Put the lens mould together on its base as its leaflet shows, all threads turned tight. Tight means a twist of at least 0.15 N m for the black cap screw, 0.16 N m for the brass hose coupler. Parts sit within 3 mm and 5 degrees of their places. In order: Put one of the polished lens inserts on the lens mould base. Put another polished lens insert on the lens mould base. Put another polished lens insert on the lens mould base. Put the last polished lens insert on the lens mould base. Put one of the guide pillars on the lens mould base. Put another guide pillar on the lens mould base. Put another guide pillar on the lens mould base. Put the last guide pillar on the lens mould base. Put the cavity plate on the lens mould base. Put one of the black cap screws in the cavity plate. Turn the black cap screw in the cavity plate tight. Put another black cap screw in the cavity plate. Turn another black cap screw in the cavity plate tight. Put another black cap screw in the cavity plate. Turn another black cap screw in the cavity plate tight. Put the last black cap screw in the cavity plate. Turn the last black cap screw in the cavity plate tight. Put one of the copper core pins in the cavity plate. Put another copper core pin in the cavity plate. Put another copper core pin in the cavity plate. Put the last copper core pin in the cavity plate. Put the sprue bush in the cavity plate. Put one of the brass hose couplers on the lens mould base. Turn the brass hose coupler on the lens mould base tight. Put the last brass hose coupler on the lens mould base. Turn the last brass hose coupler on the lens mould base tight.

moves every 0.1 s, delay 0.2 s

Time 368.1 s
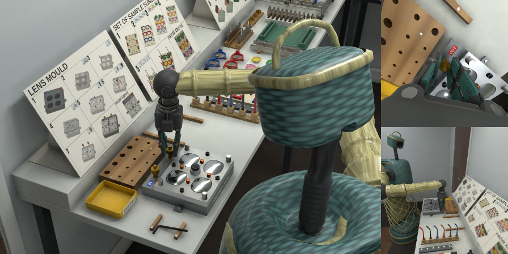C536 R483758578500600500598500482023e605695566

R500501499500537500500
R500501499500517500500
hold
hold
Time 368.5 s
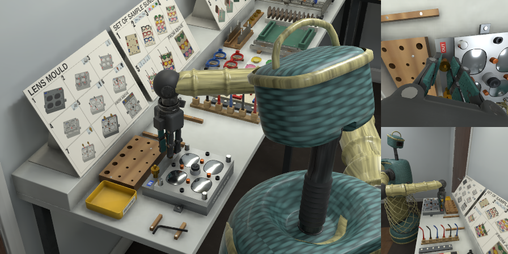C536 R483758578500600500565500424023e605695566

R500501499500500500512
hold
hold
hold
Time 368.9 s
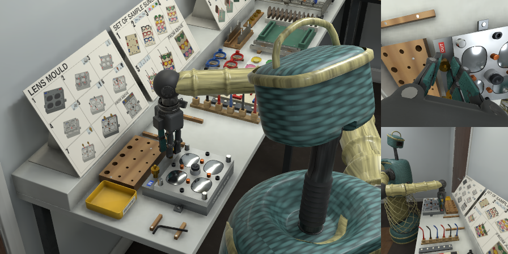C536 R483758578500600500562500421023e605695566

hold
R501500499500487500500
R500500499500466500500e493504500
R500500499500453500500e492507501
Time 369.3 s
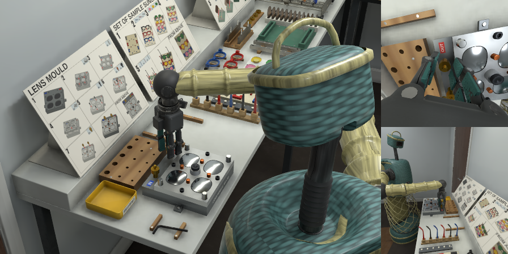C536 R483759578500600500563500423035e605695566

R500500499501450500500e491509501
R500499499501450500500
R501502498500450500500e492506500
R500500499500450500500e493508501
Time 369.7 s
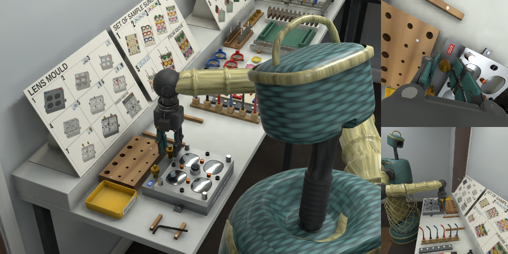C536 R483758578500600500598500480035e605695566

R500500499500450500500e492508500
R500498499500450500500e492504501
R501502498500449500500
R500499500500449500500e492503500
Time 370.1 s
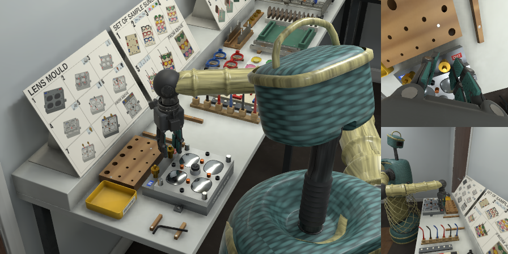C536 R483759578500600500586500552035e605695566

R501502498500450500500e492509501
R500499499500450500500e492507500
R500498499501450501500e492503501
R500503498500450500500e492508500
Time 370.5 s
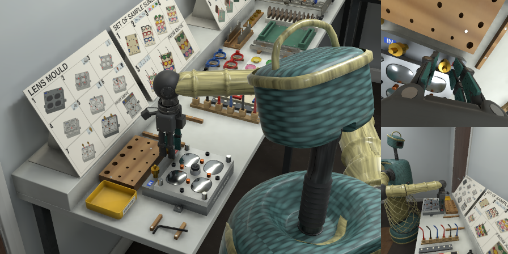C536 R483758578500600499527501596035e605697566

R499499500500450500500e492504501
R500502498500449500500e492507500
R500498499501449501500e493503501
R501502498500450500500e493507500
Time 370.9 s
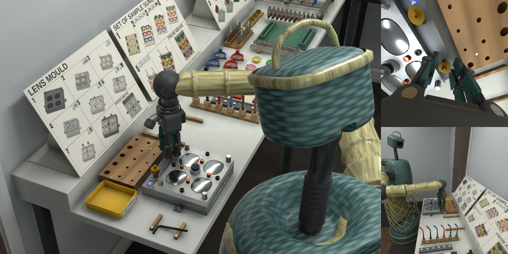C536 R483758578500600500454500589035e604697566

R500498500500450500500e492504501
R501503498500450500500
R500499499501450501500e493503500
R500502498501450500500e492508501
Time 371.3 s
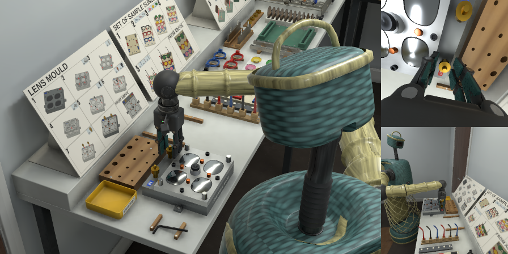C536 R483758578500600500405500533035e605697566

R500499499500450500500e491507500
R500499500500450500500e492503501
R501502498500449500500e492507500
R500498499500449500500e492504501
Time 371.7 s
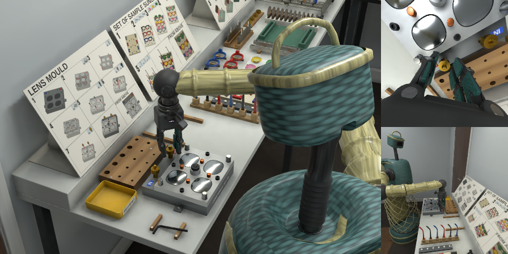C536 R483759578500600500409500459035e605697566

R500502498500458500500
R499499500500477500500
hold
hold
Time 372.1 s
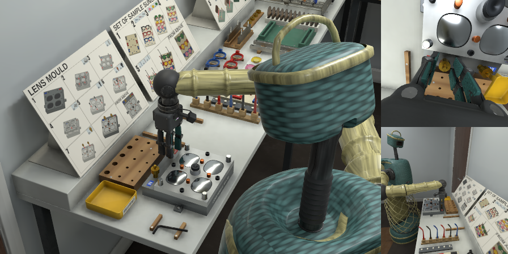C536 R483759578500600500453500412035e605697566

R501500499500500500465
hold
hold
hold
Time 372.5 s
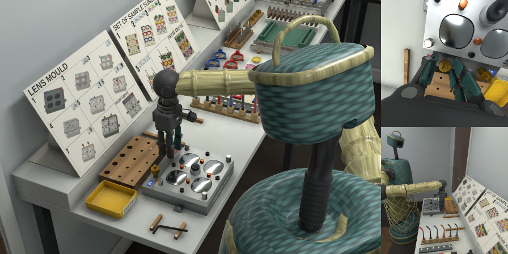C536 R483759578500600500455500411032e604697566

R500500499
hold
R500500499501508500500e493507500
R500500499501527500500
R500500499500544500500e493505501
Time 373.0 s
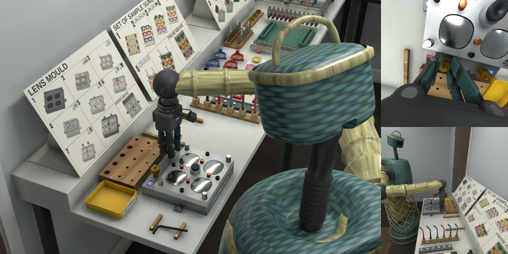C536 R483759578500600500454500411023e604697566

R500500499500550500500e493505500
R500500499501551500500e493505501
R500500499501551500500
R500500499500550500500e492502500
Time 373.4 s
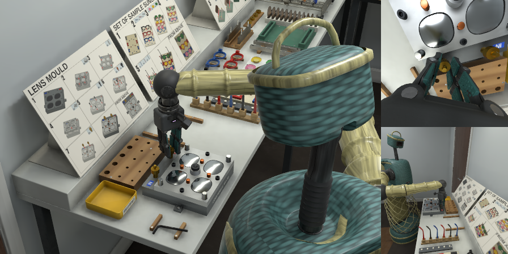C536 R483759578500600500410500456023e605697566

R500500499500550500500e492506501
R500500499500551500500e492506500
R500500499500551500500e492502501
R500500499500550500500e491505500
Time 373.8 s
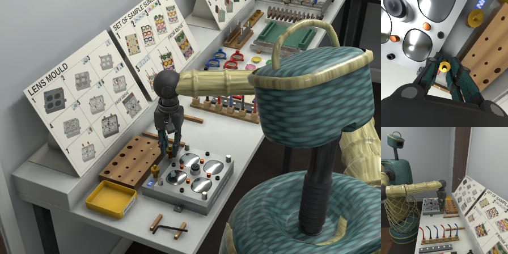C536 R483759578500600500404500529023e605697566

R500500499500550500500e491503501
R500500499500551500500
R500500499500551500500e491502500
R500500499500550500500e491506501
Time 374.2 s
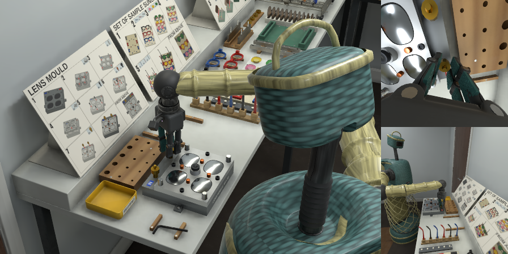C536 R483759578499600500450500587023e605697566

R500500499500550500500e491506500
R500500499500550500500
R500500499500551500500e491505501
R500501499499551500500
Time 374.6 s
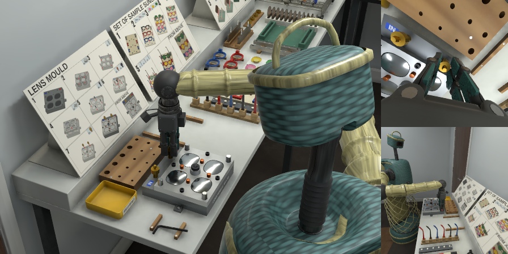C536 R483759578499600500523500597023e605696566

R500501499500550500500e492504500
R500501499500550500500e491506501
R500501499500551500500e492506500
R500501499500551500500e492503501
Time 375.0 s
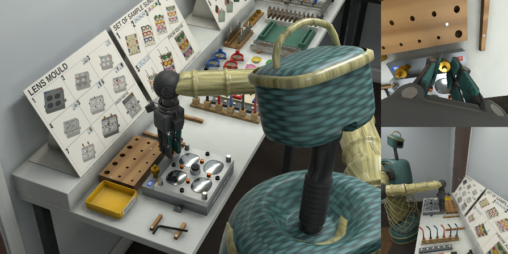C536 R483759578500600500583500555023e605695566

R500501499500550500500e492505500
R500501499499550500500e492503501
R500501499500551500500e492505500
R500501499500551500500e492503501
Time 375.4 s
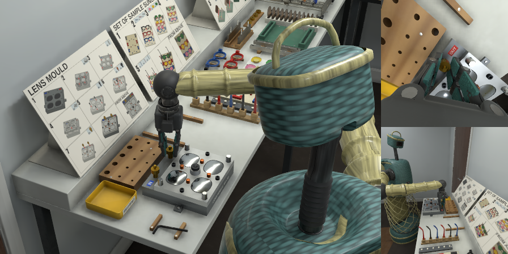C536 R483759578500600500599500483023e605695566

R500501499500547500500
R500501499500529500500
R500501499500511500500e492507500
hold
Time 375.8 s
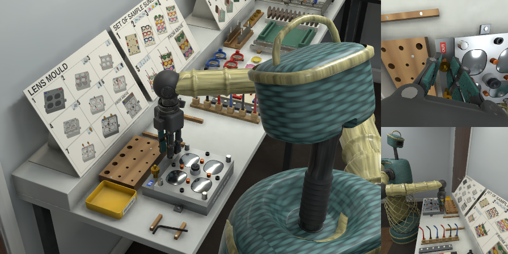C536 R483759578500600500564500423023e604694566

hold
R500501499500499500512
hold
hold
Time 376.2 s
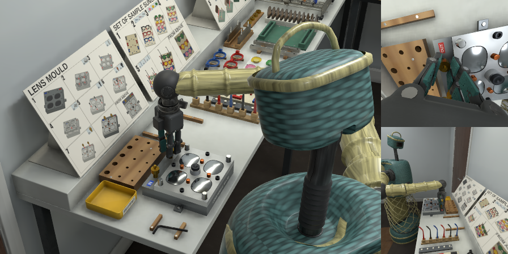C536 R483759578500600500561500421023e604695566

hold
R500499499500497500500
R500499499500479500500e494505500
R500500499500460500500e493507501
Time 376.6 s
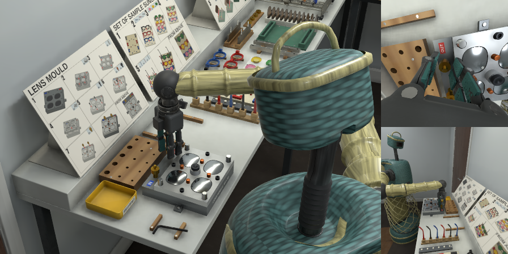C536 R483759578500600500562500421035e604695566

R501501499500451500500
R500500499500450500500e493505500
R500502497500450500500
R500499499500450500500e492508501
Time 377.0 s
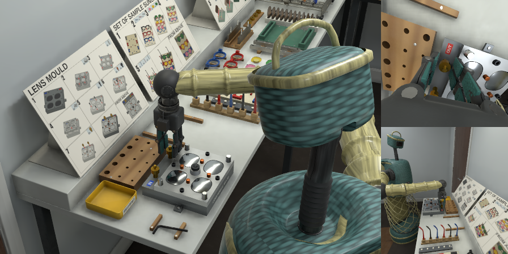C536 R483759578500600500595500468035e604695566

R500497500500449500500
R500501498500449500500e493507500
R500502498500450500500
R501501499500450500500e493508501
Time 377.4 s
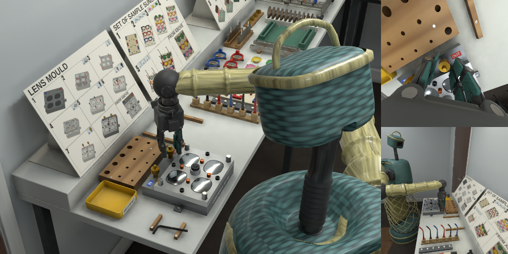C536 R483759578500600500591500542035e604695566

R500498500501450501500e492506501
R500501498500450500500e493507501
R500501498500449500500e492507500
R500500499500449500500e494504500
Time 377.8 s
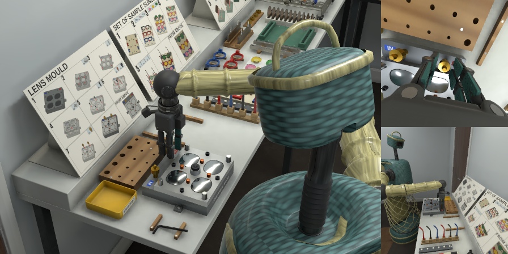C536 R483759578500600500538500593035e605696566

R501502499500450500500e494507500
R500497500500450501500e493505501
R500499499500450500500e492506500
R500501498501450500500e492505501
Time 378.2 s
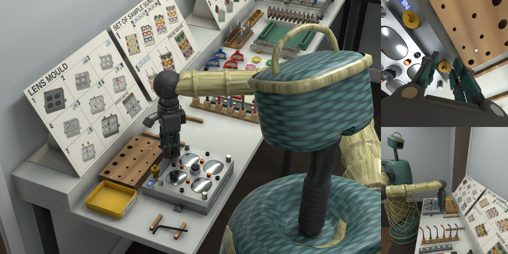C536 R483759578500600500464500593035e605697566

R500503498500449500500e492508500
R500498500500449501500
R501502498500450500500e492507501
R500497499501450500500e492506500
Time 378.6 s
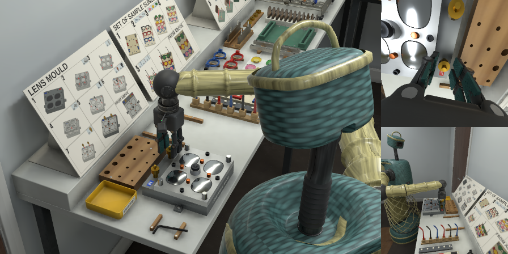C536 R483759578500600500410500543035e605697566

R500501498500450500500
R500502499500450500500e492507501
R500498500500450501500e492506500
R500501498500449500500e493506501
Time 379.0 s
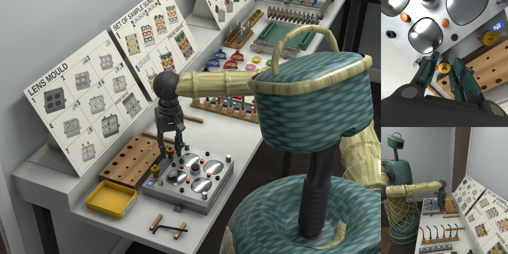C536 R483759578500600500405500470035e605698566

R500502498500450500500e492507500
R500499500500465500500
R501501499500485500500
hold
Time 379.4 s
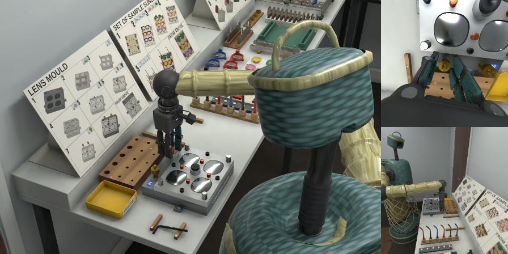C536 R483759578500600500449500414035e605698566

R500500498500500500465
hold
hold
hold
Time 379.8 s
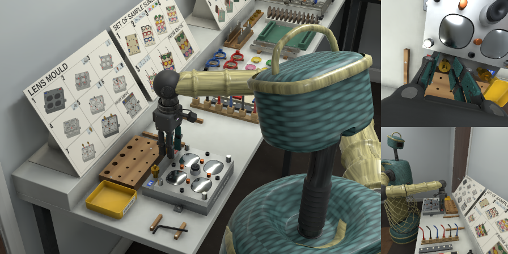C536 R483759578500600500455500411027e605698566

hold
R500501499500515500500e492507501
R500501499500535500500
R500501499500547500500e493504500
R500501499500550500500e492507501
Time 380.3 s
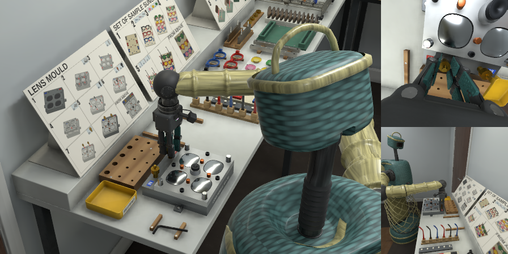C536 R483759578500600500447500415023e605698566

R500501499500551500500e492506500
R500501499500551500500e492503501
R500501499500550500500e492505500
R500501499500550500500e492503501
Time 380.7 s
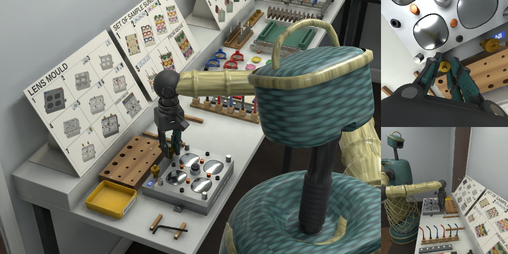C536 R483759578499600500404499471023e605698566

R500501499500550499500e491505500
R500501499500551499500e491503501
R500501499500551500500
R500501499500550500500e492502500
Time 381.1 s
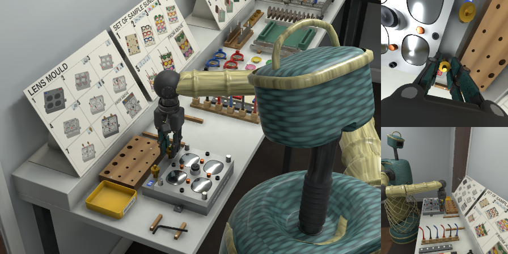C536 R483759578499600500410500544023e605697566

R500501499500550500500e492505500
R500501499500551500500e491506501
R500501499500551500500e491504500
R499501499500550500500e491503501
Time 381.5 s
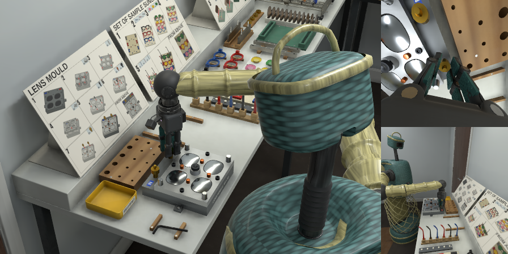C536 R483759578499600500465500594023e605697566

R500501499500550500500e491505500
R500501499500551500500e492503501
R500501499500551500500
R500501499499550500500e492502500
